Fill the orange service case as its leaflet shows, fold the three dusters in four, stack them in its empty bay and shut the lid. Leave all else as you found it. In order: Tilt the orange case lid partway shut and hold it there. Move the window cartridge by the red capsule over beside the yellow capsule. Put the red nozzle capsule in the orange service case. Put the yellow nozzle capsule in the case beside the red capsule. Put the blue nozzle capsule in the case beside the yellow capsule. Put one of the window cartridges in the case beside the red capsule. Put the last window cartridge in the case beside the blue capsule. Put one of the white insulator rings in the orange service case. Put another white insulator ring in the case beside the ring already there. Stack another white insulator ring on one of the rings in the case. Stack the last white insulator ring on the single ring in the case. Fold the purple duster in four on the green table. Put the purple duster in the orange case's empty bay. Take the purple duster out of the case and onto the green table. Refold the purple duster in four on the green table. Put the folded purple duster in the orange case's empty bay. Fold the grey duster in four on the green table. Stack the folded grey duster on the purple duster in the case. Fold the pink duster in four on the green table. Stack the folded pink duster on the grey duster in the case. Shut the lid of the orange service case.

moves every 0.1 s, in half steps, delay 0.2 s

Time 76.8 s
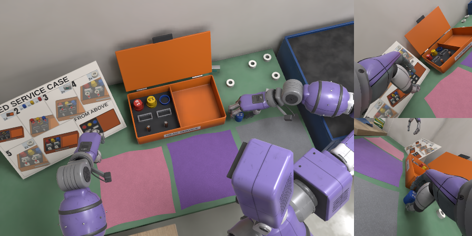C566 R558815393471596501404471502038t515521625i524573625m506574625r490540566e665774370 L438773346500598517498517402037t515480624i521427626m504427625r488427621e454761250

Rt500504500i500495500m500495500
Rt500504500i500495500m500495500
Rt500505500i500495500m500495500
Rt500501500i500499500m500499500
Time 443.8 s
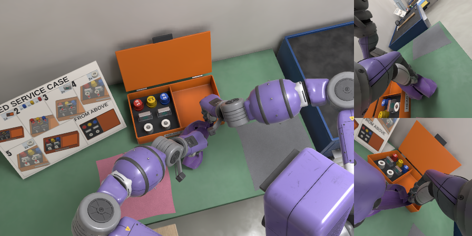C566 R527784377502600496444504582000t515539625i523550626m508548625r490543555e612707358 L513789349496599511414502449000t515459625i521451625m504450627r487453622e454710279

R512480499500474500500 L486474508496510498500
R512482499501474502500 L486474508496508498500
R510482497501474502500 L486472508497508500500
R510480497501474502500 L487470509497508500500
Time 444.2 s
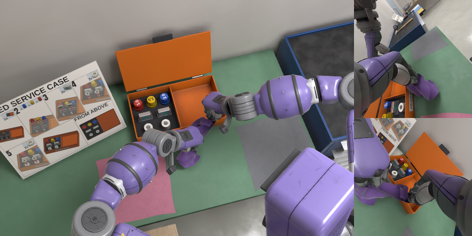C566 R529780376502600497429503570000t515539625i523550626m508549625r490543555e618706358 L509783351498600509410502456000t514459625i521451625m504450627r487453622e453713278

R510480497500474500500e523486494 L490472510497508500500
R510482497500474500500 L490472510497508500500
R512482499500474500500 L490470510497506500500
R513482498501474502500 L490470510497506500500
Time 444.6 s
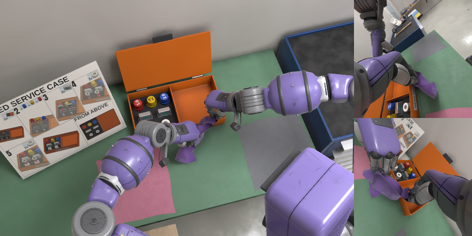C566 R531776376502600499417502555000t515539625i523550626m508549625r490543555e623704357 L507777352499600507408502461000t514459625i521451625m504450627r487453622e453713278

R513482498501474502500 L491472509497506500500t502487496i499507498e506490508
R513482498500474500500 L491472509497506500500t502486495i499508497m501508496e508488511
R510480497500474500500 L493470510497504500500t502485494i499510496e507490510
R511480495500474500500 L493470510497504500500t503483494i499511496m501507497e507490510
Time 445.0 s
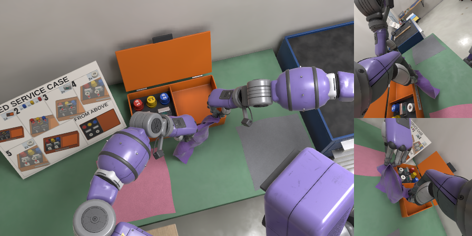C566 R534772375501600500408501539000t515539625i523550626m508549625r490543555e628705356 L505771354500600505406502465000t514457624i521450626m504451626r487453622e454711280

R511480495500474500500 L494472509497506500500t503482493i498512495m501507496e508490511
R511474495498474501500 L495468511497506500500t501500500i499500500m500498499r500496500
R510468493498474501500 L495470511497506500500
R511466492501476502500 L493472510497506500500i501499500
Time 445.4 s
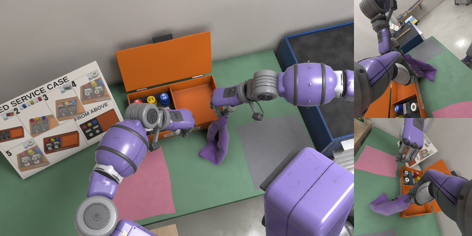C566 R536767374500600500402500520000t515539625i523550626m508549625r490543555e632707356 L504764356501600503405502469000t513457624i520451625m504452626r487453622e456709282

R510462490501478502500 L493470510t502494498i500503499m500501499
R509462489500480500500 L494470509499504498500t502496499i500502499m500501499
R509462491498482501500 L494472509499506498500
R509462491498484501500e505492497 L493472510497506500500
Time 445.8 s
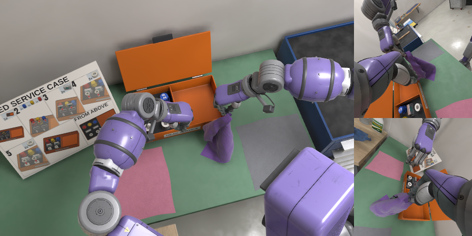C566 R538760372499600500400499503000t515539625i523550626m508549626r490543555e634708355 L502758358501600502404502473000t513458625i521450625m504450625r487449622e457708284

R507472493500488500500e502488496 L496478508498504501500t501497499
R504486495500494500500 L498490504i500499500
hold
hold
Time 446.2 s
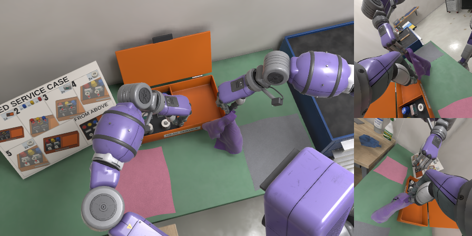C566 R540753370499600500400499493000t514539625i523550626m508549626r490543555e635706354 L501753360502600501403502476000t513459625i521451625m504450625r487449622e459707286

R498500501
hold
Li501499500
hold
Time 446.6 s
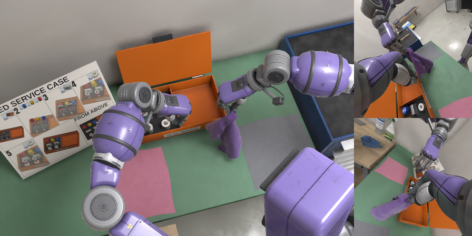C566 R540753370499600500400499493000t514539625i523550626m508549626r490543555e635706355 L501753360502600501403502476000t513459625i521451625m504450625r487449622e459707287

Lt501497499i501498500
Lt501498499
hold
hold
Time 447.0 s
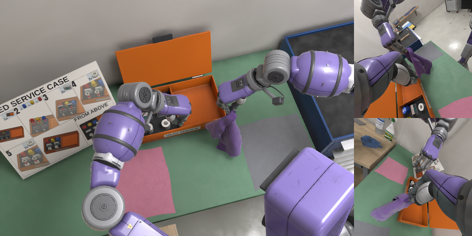C566 R540753370499600500400499493000t514539625i523550626m508549626r490543555e635706355 L501753360502600501403502476000t513459625i522451625m504450625r487449622e459707287

Lt501497499
hold
Lt501496499
hold
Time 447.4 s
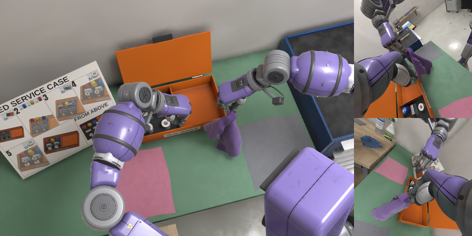C566 R540753370499600500400499493000t514539625i523550626m508549626r490543555e635706355 L501753360502600501403502476000t513459624i522451625m504450625r487449622e459707287

hold
Lt501497499
hold
hold
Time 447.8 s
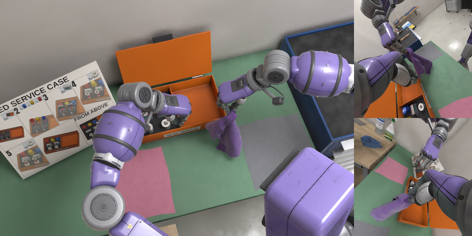C566 R540753370499600500400499493000t514539625i523550626m508549626r490543555e635706355 L501753360502600501403502476000t513459624i522451625m504450625r487449622e459707287

hold
hold
hold
hold
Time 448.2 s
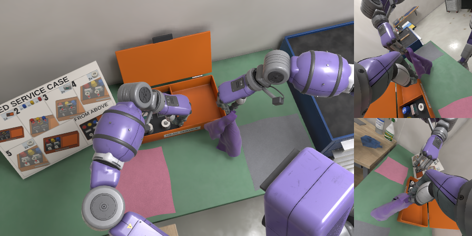C566 R540753370499600500400499493000t514539625i523550626m508549626r490543555e635706355 L501753360502600501403502476000t513459624i522451625m504450625r487449622e459707287

hold
hold
hold
hold
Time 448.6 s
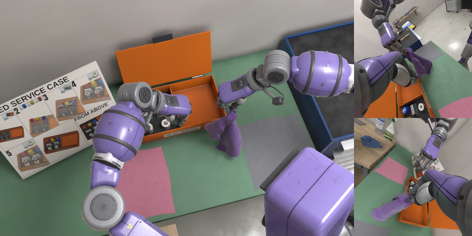C566 R540753370499600500400499493000t514539625i523550626m508549626r490543555e635706355 L501753360502600501403502476000t513459624i522451625m504450625r487449622e459707287

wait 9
Lt500497499
hold
hold
hold
hold
R497486500 L490510485t501498499i501496501
R496472498 L481522469t501505500i502490502m500493501r500493501e481506469
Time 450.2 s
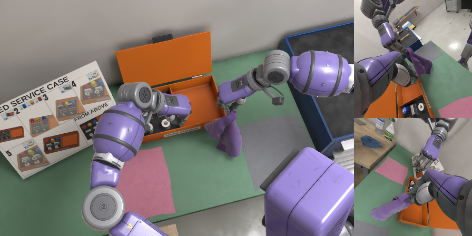C566 R540753370499600500400499493000t514539625i523550626m508549626r490543555e635706355 L501753360502600501403502476000t513459624i522451625m504450625r487449622e459707287

R493466497 L475528461t500518500i501480502m500485501r500482501e477508460
R494468499 L476526463t500525500i502475501m500475500r500478500e479510463
R497468500 L477528465i500478499m500481500r501485499
R496464501 L477528465t501511500i499487499m500488500r500490499
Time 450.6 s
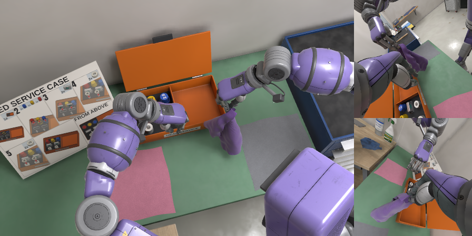C566 R538746370499600500400499493000t514539625i523550626m508549626r490543555e634704354 L496759352502600501403502476032t513478624i523431627m504431625r487430622e454708279

R494468499 L477528465t501503500i498495499
R493468497 L476526463
R496466498 L476526463
R496466498 L476528463t501499500
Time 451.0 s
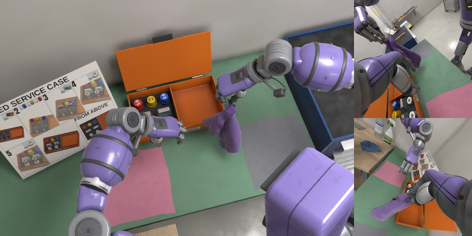C566 R537739370499600500400499493000t514539625i523550626m508549626r490543555e632701354 L491765345502600501403502476046t514484624i522423626m504424626r487424622e450712272

R496466498 L477528465i500501500
R494468499 L479526466t501499500
R496480501 L485516479
L494506492e499496496
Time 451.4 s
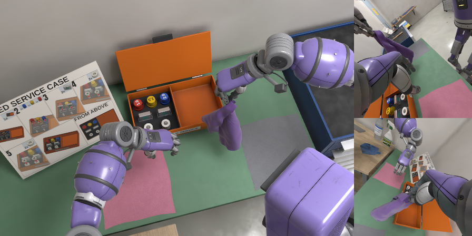C566 R537732370499600500400499493000t514539625i523550626m508549626r490543555e630699353 L487770338502600501403502476045t515483624i522423626m504424626r487424622e448716264

R501500502
hold
hold
hold
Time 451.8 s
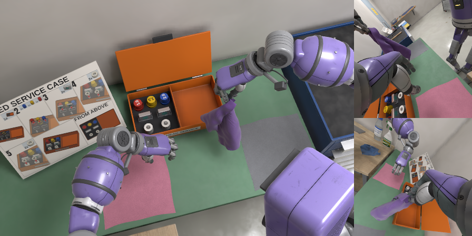C566 R536732370499600500400499493000t514539625i523550626m508549626r490543555e630698353 L486771337502600501403502476044t515483624i522423626m504424626r487424622e447715263

hold
hold
hold
hold
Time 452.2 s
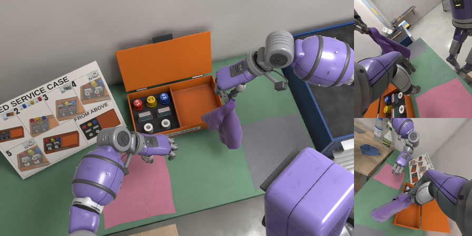C566 R536732370499600500400499493000t514539625i523550626m508549626r490543555e630698353 L486771337502600501403502476044t515483624i522423626m504424626r487424622e447715263

hold
hold
hold
hold
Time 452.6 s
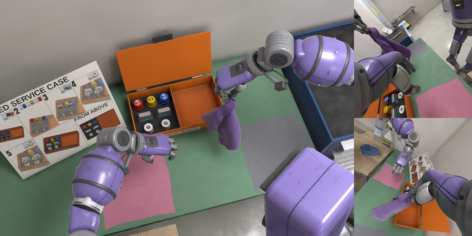C566 R536732370499600500400499493000t514539625i523550626m508549626r490543555e630698353 L486771337502600501403502476044t515483624i522423626m504424626r487424622e447715263

hold
hold
hold
hold
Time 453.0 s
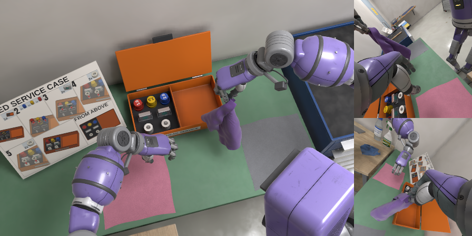C566 R536732370499600500400499493000t514539625i523550626m508549626r490543555e630698353 L486771337502600501403502476044t515483624i522423626m504424626r487424622e447715263

hold
hold
L514502502512506499500t500503500i499497499m500497499r500497500
L528504505523512498500
L533504506528516498500m500497500
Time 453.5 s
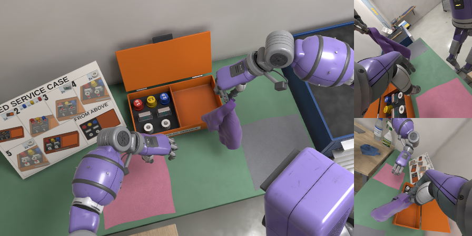C566 R536732370499600500400499493000t514539625i523550626m508549626r490543555e630698353 L487771337502600504403503477045t515483624i521423626m504423625r487423622e447715263

L533504506529516499500i500499500
L532506507529514499500
L532506507528514498500
L532504507528516498500
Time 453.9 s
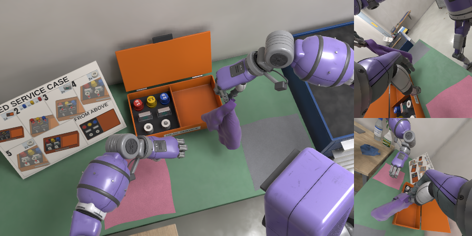C566 R536732370499600500400499493000t514539625i523550626m508549626r490543555e630698353 L494772339504597523401507489050t515486624i521420625m504420625r487421622e446718260

L532506504529516499500
L532506504529514499500
L532506507528514498500e498508494
Re500494497 L532506507528516498500
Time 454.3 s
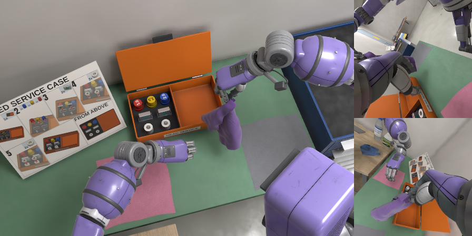C566 R536732370499600500400499493000t514539625i523550626m508549626r490543555e630698353 L501773341509590542400509502050t515486624i521420625m504420625r487421622e446721258

L532506507526516499500
L532508507529514499500
L532508507529514499500
L530506508528514498500
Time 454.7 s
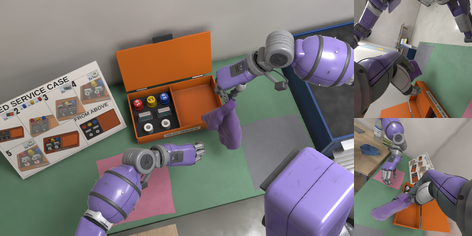C566 R536732370499600500400499493000t514539625i523550626m508549626r490543555e630698353 L509774344515580558401508515050t515486624i521420625m504420625r487421622e445724257

L532508507528516498500
L532508507529516499500
L532508507529516499500
L533508509528514498500
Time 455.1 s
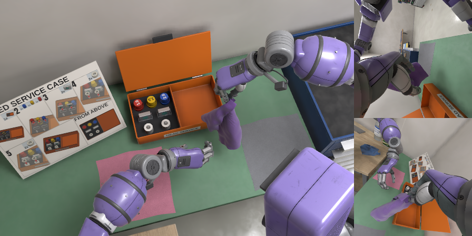C566 R536732370499600500400499493000t514539625i523550626m508549626r490543555e630698353 L515775346523566571404505527050t515486624i521420625m504420625r487421622e445729258

L530506508526514499500
L518504505517508500500
L506502501
hold
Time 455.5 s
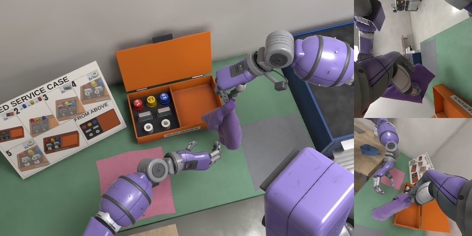C566 R536732370499600500400499493000t514539625i523550626m508549626r490543555e630698353 L522775347530553579407500536050t515486624i521420625m504420625r487421622e446734259

hold
L509500506505500497500
L518502512511500495500
L522504514514498495500e503512510
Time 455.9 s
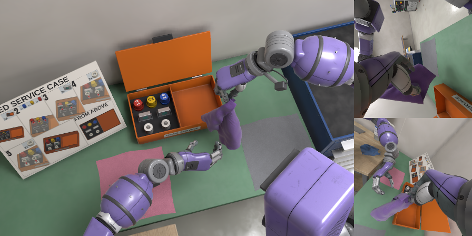C566 R536732370499600500400499493000t514539625i523550626m508549626r490543555e630698353 L522775348531552580407500536050t515486624i521420625m504420625r487421622e446734260

L522502514517498496500e504512509
L522500514517498496500
L522502511514498495500
L522504514514498495500
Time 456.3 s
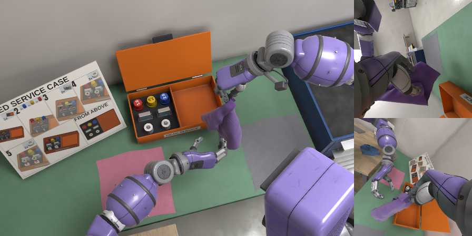C566 R536731370499600500400499493000t514539625i523550626m508549626r490543555e630697353 L527775351531541586406500534050t515486624i521420625m504420625r487421622e447738262

L520502518514498495500
L515502521511498495500
L507500524508498497500
L500500524e508524511
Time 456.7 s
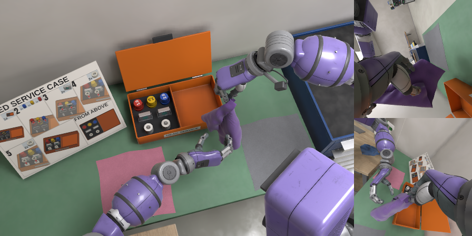C566 R536732370499600500400499493000t514539625i523550626m508549626r490543555e630697353 L531776355531533589406500533050t515486624i521420625m504420625r487421622e449744264

L496500525
L493502525
L491500526
L488500525
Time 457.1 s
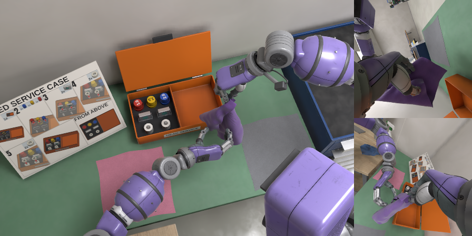C566 R536732370499600500400499493000t514539625i523550626m508549626r490543555e630697353 L530775361531531590406500533050t515486624i521420625m504420625r487421622e450747267

L487500524
L486500522
L485500520
L489500513
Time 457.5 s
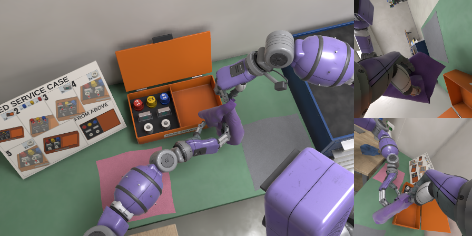C566 R536732370499600500400499493000t514539625i523550626m508549626r490543555e630697353 L528776365531531590406500533050t515486624i521420625m504420625r487421622e451749270

hold
hold
hold
hold
